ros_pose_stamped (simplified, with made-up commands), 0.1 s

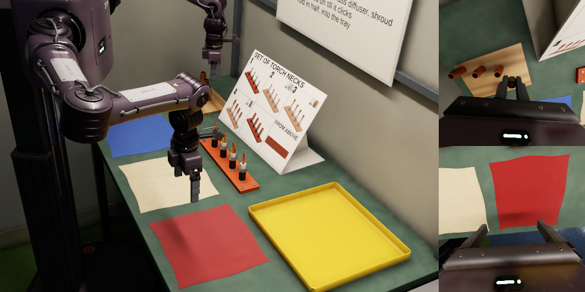R 400 -242 161, 0 0 -100, 49 -87 0, 110. L 403 494 139, 0 0 -100, 14 -99 0, 16. Base. Camera 550 -1287 970, -5 84 -54, 100 8 3
right_pose: {position: {x: 0.3996, y: -0.2424, z: 0.1614}, orientation: {x: -0.968, y: -0.251, z: 0.000, w: 0.000}}
right_gripper: {position: 0.1100}
left_pose: {position: {x: 0.4028, y: 0.4943, z: 0.1393}, orientation: {x: -0.998, y: -0.068, z: 0.000, w: 0.001}}
left_gripper: {position: 0.0162}
base: {forward: 0.0000, left: 0.0000, turn_left: 0.000}

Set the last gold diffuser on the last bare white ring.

right_pose: {position: {x: 0.3999, y: -0.2423, z: 0.1613}, orientation: {x: -0.968, y: -0.251, z: -0.001, w: 0.000}}
left_pose: {position: {x: 0.3978, y: 0.4499, z: 0.1451}, orientation: {x: -0.999, y: -0.039, z: 0.000, w: 0.001}}
left_gripper: {position: 0.0135}
